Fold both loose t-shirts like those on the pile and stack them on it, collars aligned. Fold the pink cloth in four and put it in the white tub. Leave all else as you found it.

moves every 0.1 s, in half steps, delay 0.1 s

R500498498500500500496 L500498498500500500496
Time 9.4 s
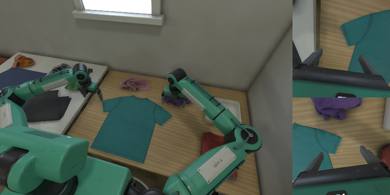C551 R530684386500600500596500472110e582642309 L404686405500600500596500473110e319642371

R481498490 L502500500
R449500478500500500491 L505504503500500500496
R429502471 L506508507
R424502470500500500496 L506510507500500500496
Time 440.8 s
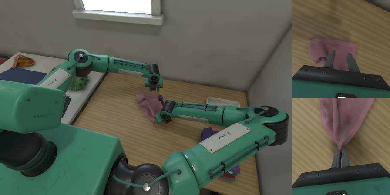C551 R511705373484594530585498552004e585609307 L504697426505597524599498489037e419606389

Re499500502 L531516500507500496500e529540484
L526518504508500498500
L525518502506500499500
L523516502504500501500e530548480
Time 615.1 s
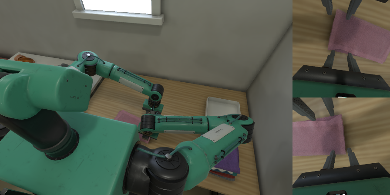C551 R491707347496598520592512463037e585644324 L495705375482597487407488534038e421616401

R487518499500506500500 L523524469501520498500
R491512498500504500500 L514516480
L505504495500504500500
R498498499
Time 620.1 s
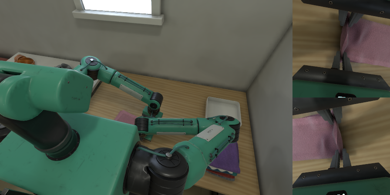C551 R485713349499598519591509459009e577654329 L494713370484598488411491544008e421622401

R483468506496502493500 L481468507496498493500
R479470507496502491500 L477470508496500493500
R476470510496502491500e462488545 L475470508496500493500
R472470511496502491500e458486548 L474470511496498491500
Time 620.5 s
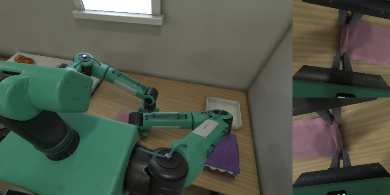C551 R481707351504598517590503458009e571653337 L490707372490598486410497543008e413619404

R470472512496502491500 L472472511496498491500e447486511
R466472513495502489500e450490546 L466472513496498491500e446484514
R466474513495502489500e447480553 L464474513496498491500e441488511
R465478515495502489500e446464557 L463480516495498489500e436496508
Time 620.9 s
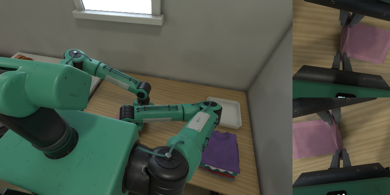C551 R475700354511598513590496456009e561649347 L484700375497598483409504542008e402615406

R461478518495502489500e444446555 L463478518495498489500
R459484517495502489500e441446552 L459482517493498489500
R459488517495502489500e439450546 L459486517493498489500
R459490519496502491500e438448540 L459492517495498489500
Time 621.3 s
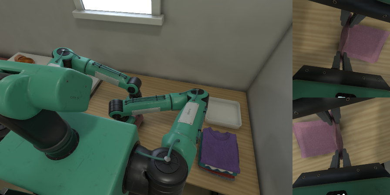C551 R467696358520598509588487455009e548640359 L476696379505598479409513540008e388613408

R457494519496502491500e437448537 L459494517495500489500
R457498519495502489500e434458531 L459498517496500491500
R459502519495502489500e440474523 L459502519496498491500
R461506516496502491500e444490516 L461506516493498489500
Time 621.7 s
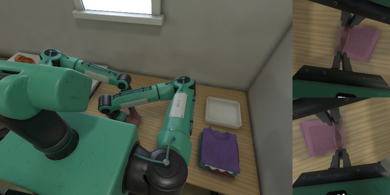C551 R458695362528596505586478455009e534629367 L467695383512596476411521539008e373614407

R463508516496502491500e442486515 L463508516493498489500
R465512515496502491500e437478514 L465512515495498489500
R467514515496502491500e443484510 L467514515496498491500
R470518514498502490500 L470518512496498491500
